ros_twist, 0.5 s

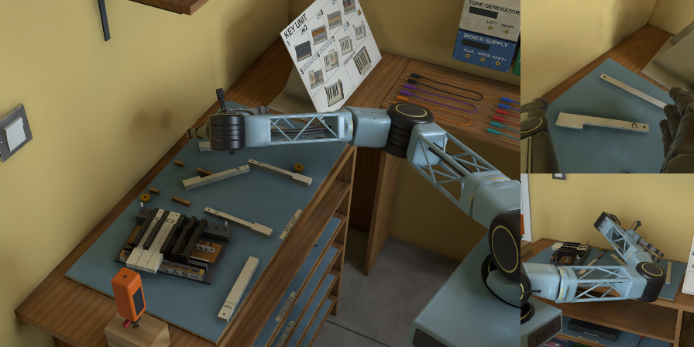R 902 -43 74, 55 -60 -58, -67 -73 12, 152, tips 0 -105 168, 30 103 170, 0 103 170, -30 103 171. Camera -124 1021 1223, 49 -57 -67, -76 -65 0

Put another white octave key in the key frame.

twist: {linear: {x: -0.008, y: -0.002, z: -0.035}, angular: {x: 0.02, y: 0.00, z: 0.00}}
gripper: {position: 0.152}
thumb: {thumb_x: 0.000, thumb_y: 0.000, thumb_z: 0.000}
index: {index_x: 0.000, index_y: 0.000, index_z: 0.000}
middle: {middle_x: 0.000, middle_y: 0.000, middle_z: 0.000}
ring: {ring_x: 0.000, ring_y: 0.000, ring_z: 0.000}
